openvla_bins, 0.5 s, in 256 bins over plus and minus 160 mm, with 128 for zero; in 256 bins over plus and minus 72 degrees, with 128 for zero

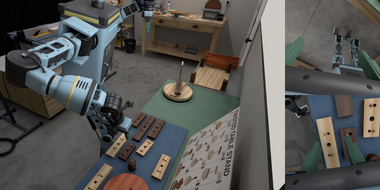R -91 175 796, 9 66 74, 90 27 -35, 48. L 40 -465 1260, -2 82 57, -13 56 -82, 110. Base. Camera 687, 3 -82 -57

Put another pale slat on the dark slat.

94 153 97 128 130 130 104 128 128 128 128 128 128 255 128 128 128
